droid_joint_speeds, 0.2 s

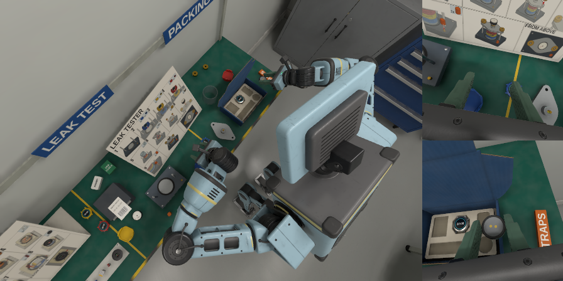R joints 116 65 -74 132 -121 73 55, 533 -243 140, 67 16 -72, 23 -97 1, 37. L joints 134 56 -89 134 -112 92 90, 488 237 140, 55 11 -83, 21 -98 1, 58. Torso joints 317. Base. Camera 357 356 1003, 14 -22 -97, -69 -72 6

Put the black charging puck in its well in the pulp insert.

[0.00, 0.02, 0.00, 0.01, 0.00, -0.01, 0.00, 0.70, 0.01, -0.01, 0.00, 0.01, 0.00, 0.01, 0.01, 0.47, 0.000, 0.022, 0.157, -0.24]
